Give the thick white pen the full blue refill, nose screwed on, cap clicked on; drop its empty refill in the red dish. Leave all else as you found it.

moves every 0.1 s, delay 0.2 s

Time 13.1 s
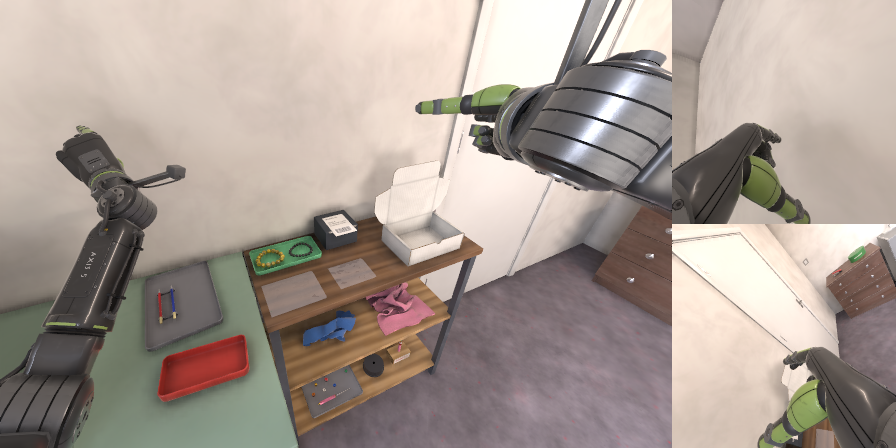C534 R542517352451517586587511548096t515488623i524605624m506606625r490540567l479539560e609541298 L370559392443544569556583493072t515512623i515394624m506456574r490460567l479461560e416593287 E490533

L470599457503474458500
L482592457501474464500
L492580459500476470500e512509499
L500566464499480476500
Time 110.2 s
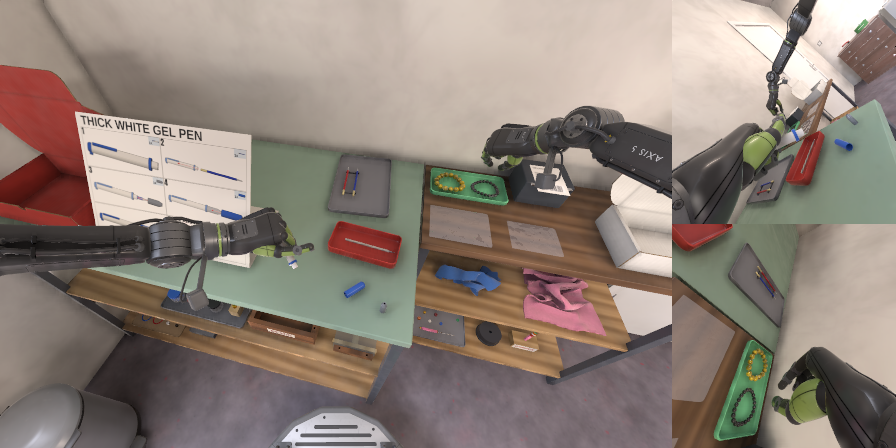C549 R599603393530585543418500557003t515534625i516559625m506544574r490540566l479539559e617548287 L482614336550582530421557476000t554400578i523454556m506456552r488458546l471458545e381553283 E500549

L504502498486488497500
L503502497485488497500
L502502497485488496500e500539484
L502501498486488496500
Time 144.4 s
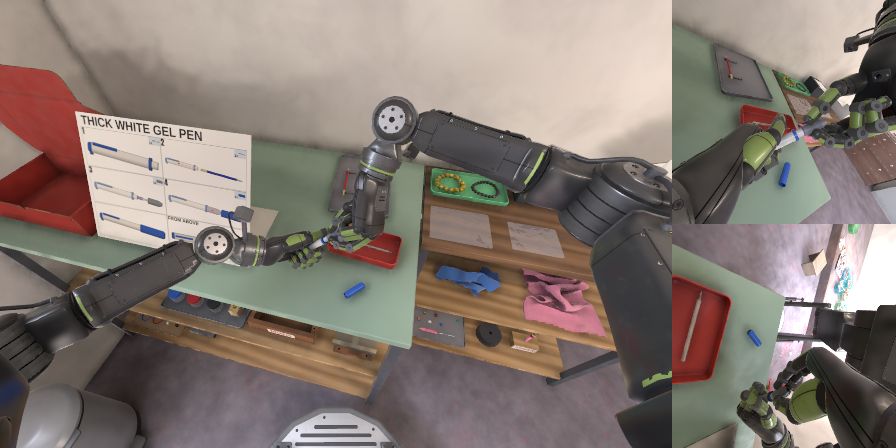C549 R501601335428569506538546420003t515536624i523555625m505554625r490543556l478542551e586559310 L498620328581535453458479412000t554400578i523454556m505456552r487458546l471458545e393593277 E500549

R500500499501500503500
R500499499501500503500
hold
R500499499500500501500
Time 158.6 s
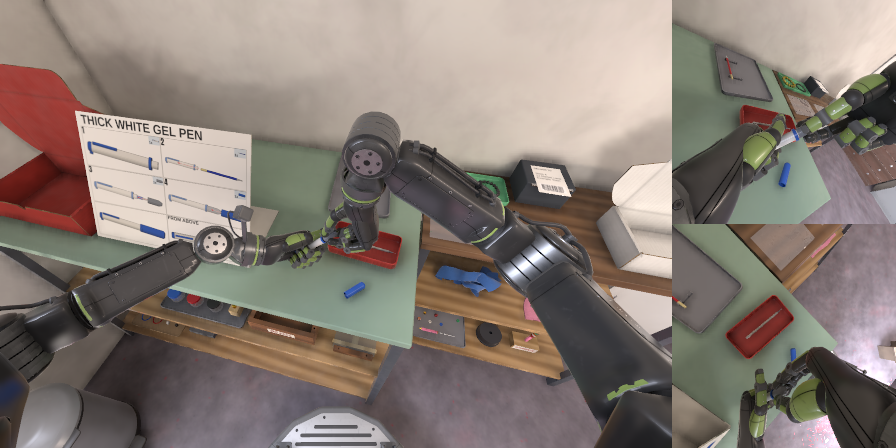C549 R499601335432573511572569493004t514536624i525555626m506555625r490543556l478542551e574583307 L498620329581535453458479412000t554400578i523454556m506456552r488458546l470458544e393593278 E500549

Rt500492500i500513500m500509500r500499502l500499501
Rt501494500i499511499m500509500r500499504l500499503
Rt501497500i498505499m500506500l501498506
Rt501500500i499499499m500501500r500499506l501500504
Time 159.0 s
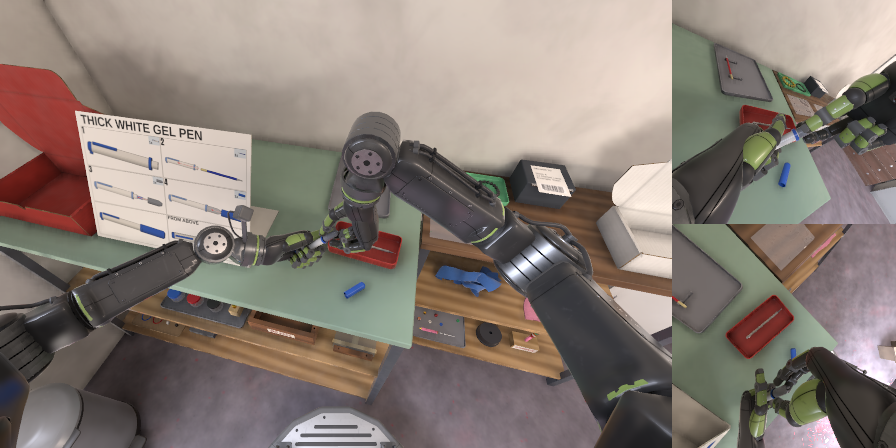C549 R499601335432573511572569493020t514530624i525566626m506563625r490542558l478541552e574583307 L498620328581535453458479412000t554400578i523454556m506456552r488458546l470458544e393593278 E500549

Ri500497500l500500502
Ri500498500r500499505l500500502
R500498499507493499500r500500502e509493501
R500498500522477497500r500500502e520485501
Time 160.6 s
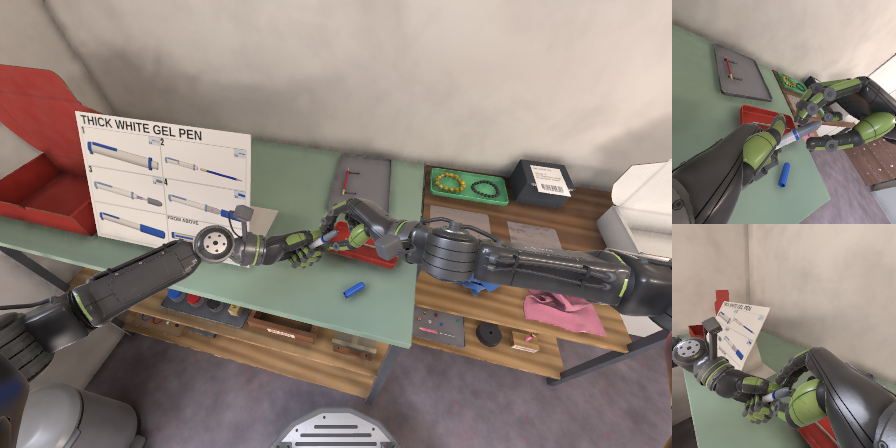C549 R498601335433573511462452579020t515529624i524564626m506564625r490540566l479539560e613574287 L498620329581535453458479412000t554400578i523454556m506456552r488458546l470458544e393593278 E500549

R501499501537460495500e493479515
R501499501537460494500e485488519
R501500500537459493500
R500499501537459494500
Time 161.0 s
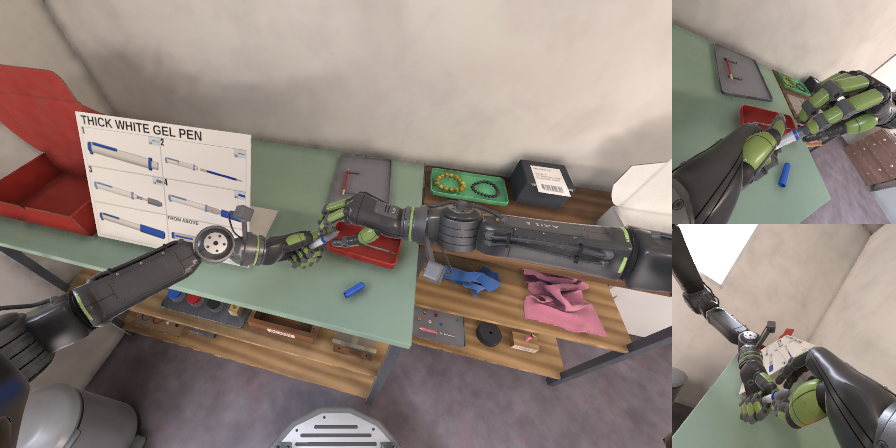C549 R499601335432572512428431509020t515529624i524564626m506564625r490540566l479539560e611566292 L498620329581535453458479412000t554400578i523454556m506456552r488458546l470458544e393593278 E500549

R499499501537459494500
R499498501537460494500
R499497501537460494500
R499497501538460494500e468477522
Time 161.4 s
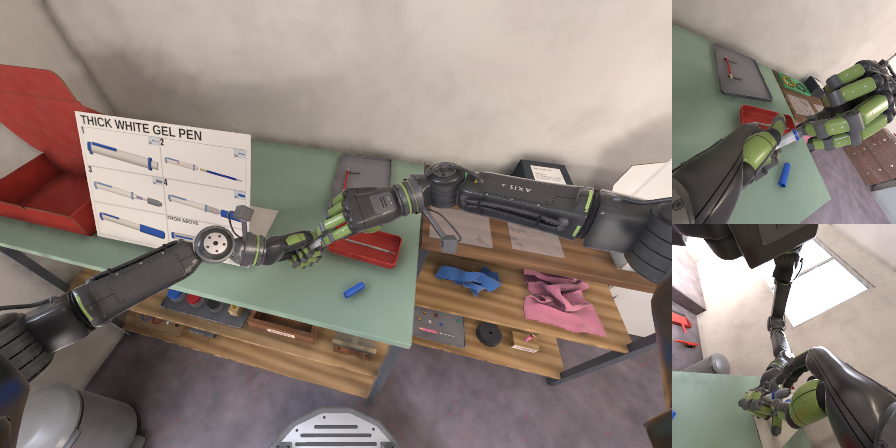C549 R499602335432572511441455433020t515529624i524564626m506564625r490540566l479539560e600562302 L498620328581535453458479412000t554400578i523454556m506456552r488458546l470458544e393593278 E500549

R498497501538460494500
R498497500538460493500
R498497499538460493500
R499497499537460493500
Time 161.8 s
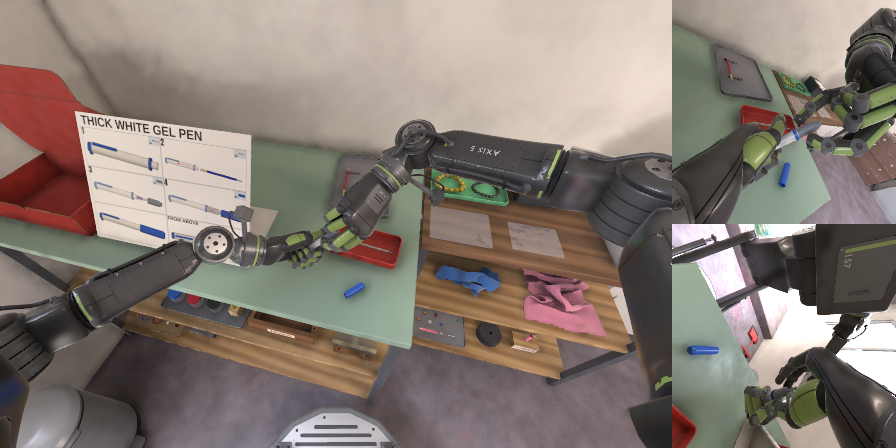C549 R499602335432572511493509401020t515529624i524564626m506564625r490540566l479539560e589552309 L498620328581535453458479412000t554400578i523454556m506456552r488458546l470458544e393593277 E500549

R499498499530467495500
R500498500516483497500
hold
hold
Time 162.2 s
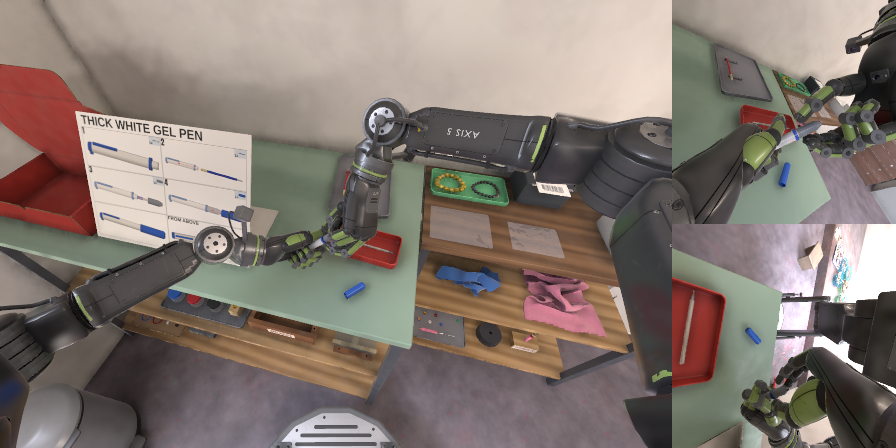C549 R499601335432573511537547420020t515529624i524564626m506564625r490540566l479539560e584545311 L498620328581535453458479412000t554400578i523454556m506456552r488458546l470458544e393593278 E500549

R500499499
Rt500505500i500494500m500496500
R500499498500500501500
R501498498t500505500i500494500m500496500
Rt500504500i500494500m500496500
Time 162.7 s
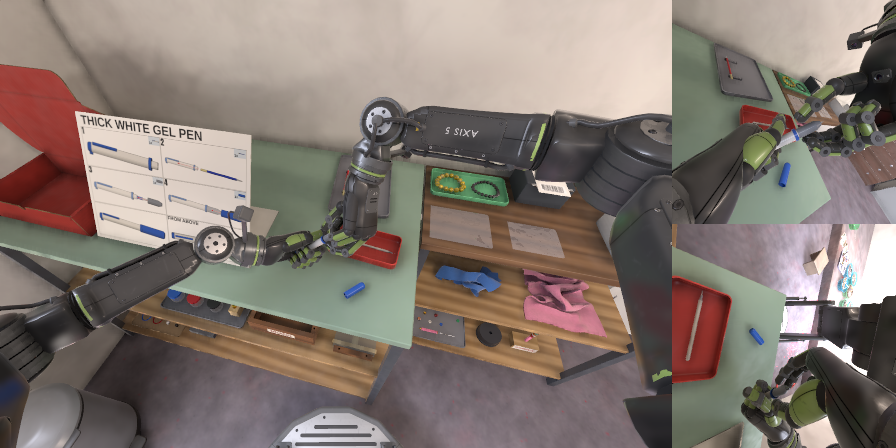C549 R499601335432573511537547420015t515532624i524561626m506562625r490540566l479539560e583545311 L498620328581535453458479412000t554400578i523454556m506456552r488458546l470458544e393593278 E500549

Rt500504500i500497499m500496500
Rt501500500i499499499m500496500
R501499499492507502500i499500499m500496500
R501500499478523504500m500496500
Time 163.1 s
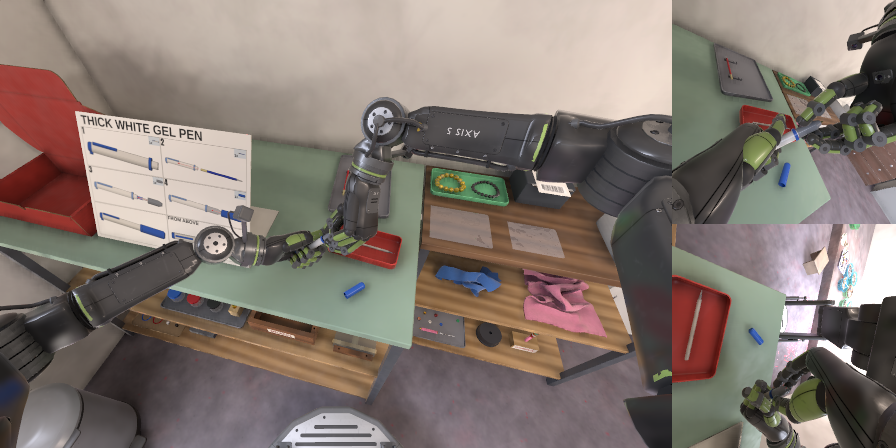C549 R499601335432572511537547420007t515535625i524558626m506557625r490540566l479539560e584545311 L498620328581535453458479412000t554400578i523454556m506456552r488458546l470458544e393593278 E500549

R501500499467536505500m500495500
R502500499462540506500t500506498i500497499m500500499l500500499
R502500499462540506500t501511497i499495499m500499498r500500497l500500498e522522489
R502500499462540506500t502515496i499493498m500498498l501500497
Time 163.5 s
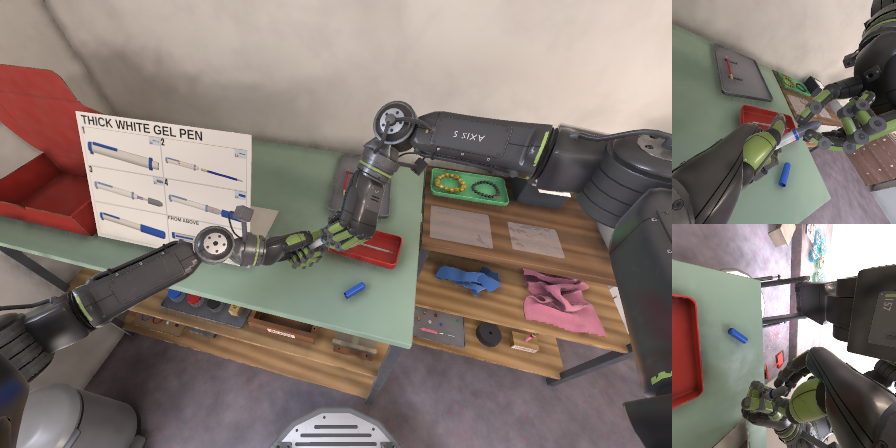C549 R499601335432572511500515401006t515534625i524558625m506552625r490540566l479539560e589553309 L498620328581535453458479412000t554400578i523454556m506456552r488458546l470458544e393593277 E500549

R501500498462540507500t503512496m500496498r500500497
R500499498463540507500i498492497r500500497l501500497 Li500499500m500499501r500499502l500500502
R500499497463540506500t504511497
R500499497462540506500r500500497l500500498 Lm500499500
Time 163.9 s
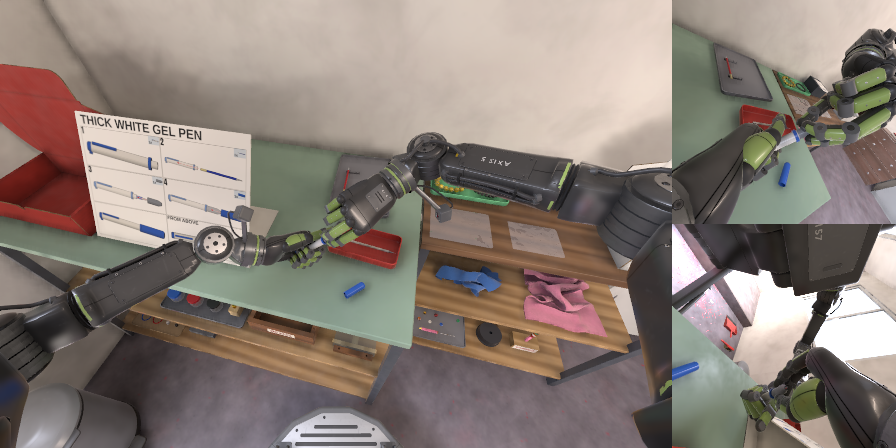C549 R499601335432572511446460426001t513538624i524558626m506551623r490540563l479539557e600561302 L498620328581535453458479412000t554400578i523454556m506456552r488458546l470458544e393593277 E500549

R500500497462540507500i498492497r500500497l500500498
R500499497463540507500 Li500499499r500499499
R500499497463540506500t505512496r499501497l500501498 Li500498499m500497499r500498497l500499497
R499499498463540506500
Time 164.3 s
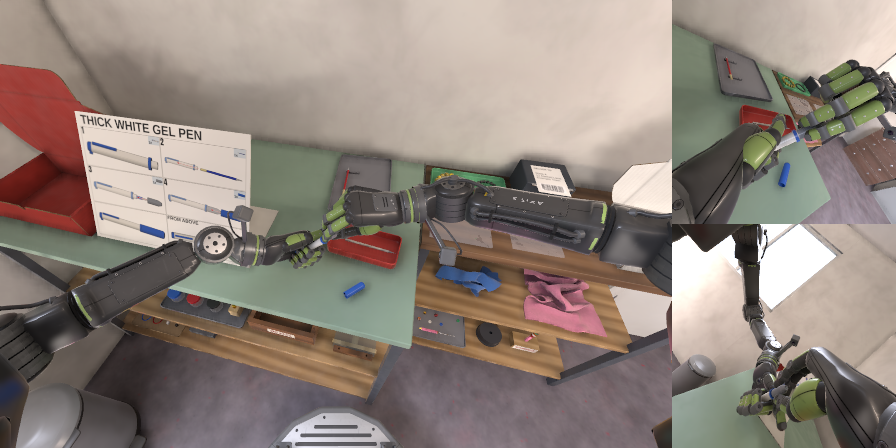C549 R499601335432572510427431499001t513538624i524558626m506551623r491540559l479539554e611566292 L498620328581535453458479412000t554400578i523454556m506456553r488458549l470458546e393593278 E500549

R499498498463540506500
R499498497463540506500i499491497m500499500r500501499l500501499
R498498497463540506500
R498498498462540506500
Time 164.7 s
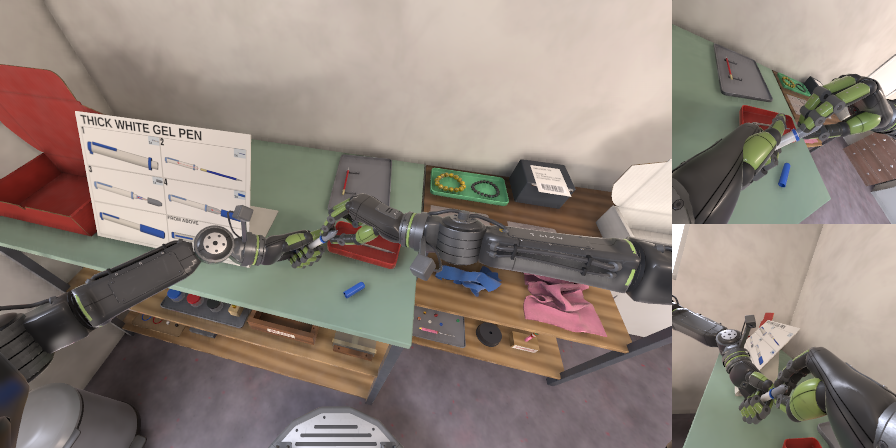C549 R499601336431572510456448573001t514538624i524558626m506551623r490541557l479540552e614573287 L498620329581535453458479412000t554400578i523454556m506456552r488458547l471458544e393593278 E500549

R498497499462541506500m500498499r500502499l500501499
R498497499462540505500e462506530
R498497498462540505500 Lm499498500r500499499
R498497499463540505500
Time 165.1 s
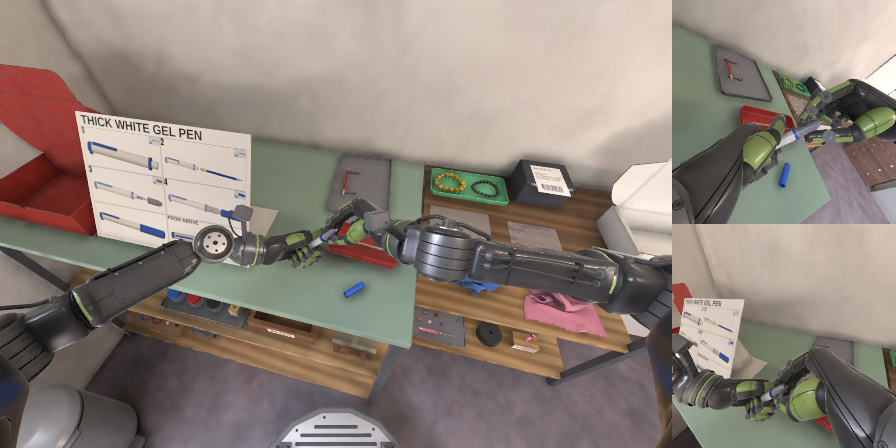C549 R499601335431571510513499599001t514538624i525558626m506551624r490543556l478542551e602579295 L498620329581535453458479412000t554400578i523454556m506456552r488458547l471458544e393593278 E500549

R498497499462540505500t506511496i497490496e457501524 Li500499500m500499500r500499502l500500502
R499497500462540505500 Lm500499501
R499497500462540505500 Lm500499500
R499498500462540505500e470501511 Lm500499500l500500501
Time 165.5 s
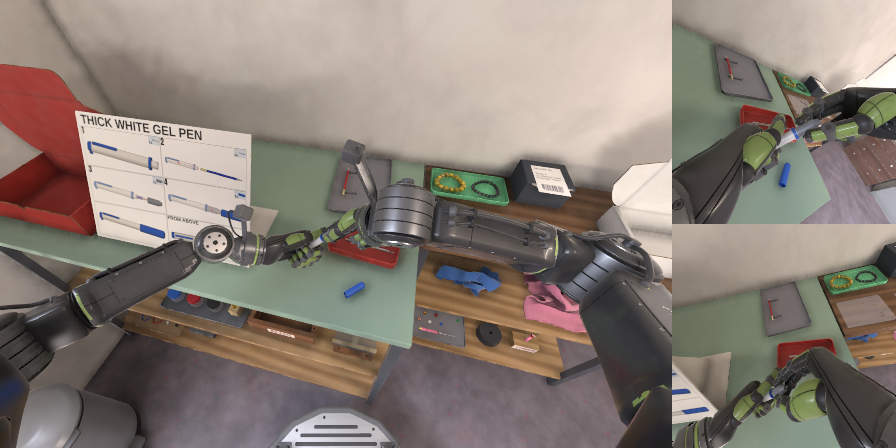C549 R499601335431571511562551560001t514538624i524557626m506551624r490543556l478542551e585581305 L498620329581535453458479412000t554400578i523454556m505456552r488458548l471458545e393593278 E500549

R500498500469532504500e476504506
R500498500484516502500 Li500499499m500498500r500499499
Li500498498r499498497l500499497
R501498499500501501500
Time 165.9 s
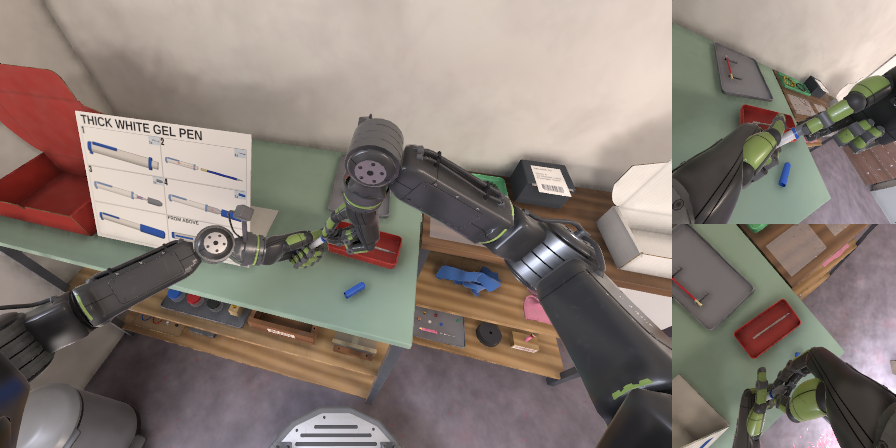C549 R499601335432572510572569495001t514537624i524557625m506550623r490543556l478542551e575583307 L498620328581535453458478412000t554400578i523454557m505456553r488458549l471458547e393593278 E500549

Ll500499497
hold
Rt503507498i499495498m499500500
Rt500501500i500499500m499500500
